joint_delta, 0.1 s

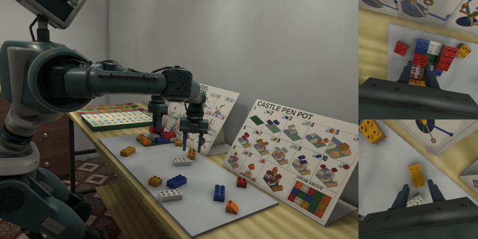R joints 95 40 -109 86 -85 75 -6, 518 -228 53, 0 0 -100, 77 -64 0, 48. L joints 86 16 -94 80 87 -85 63, 500 33 66, 0 0 -100, -3 -100 0, 30. Torso joints 308. Base. Camera -106 -1029 441, 55 80 -26, 83 -55 8

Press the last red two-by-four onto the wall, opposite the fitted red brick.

R500500500500500500501500 L500501500501500500499470 B500500500
